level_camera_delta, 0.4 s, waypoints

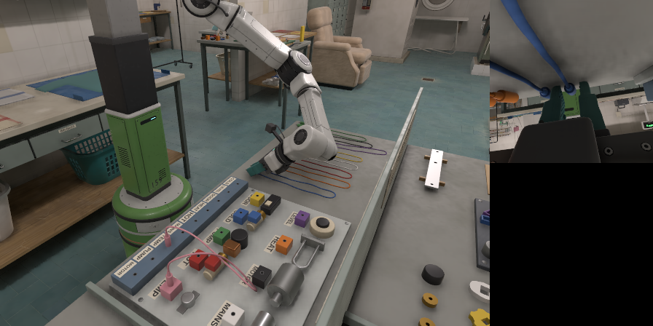R 27 517 846, -65 64 40, -53 0 -85, 22. Base. Camera 535, 0 50 86, 100 1 0

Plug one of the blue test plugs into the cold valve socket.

R500501500500500500478 B500500500
